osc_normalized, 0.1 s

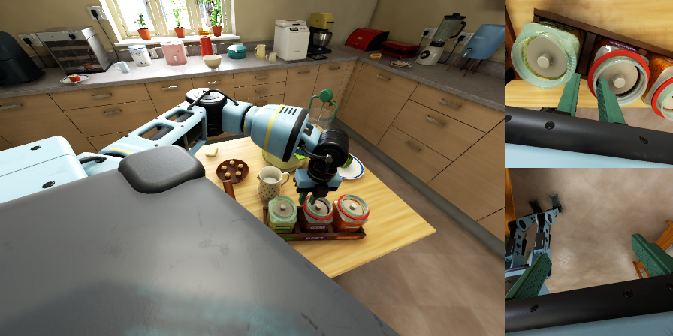R 285 -460 351, -23 0 -97, 0 -100 0, 110. L 435 122 172, -3 2 -100, 72 -70 -3, 24. Base. Head 42 46. Camera 103 53 620, 52 46 -72, 67 -74 0

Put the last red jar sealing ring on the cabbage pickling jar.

[0.000, 0.000, 0.000, 0.000, 0.000, 0.000, -1.00, -0.029, 0.111, 0.001, -0.008, -0.008, 0.001, 0.56, 0.000, 0.000, 0.000, 0.000, 0.000]
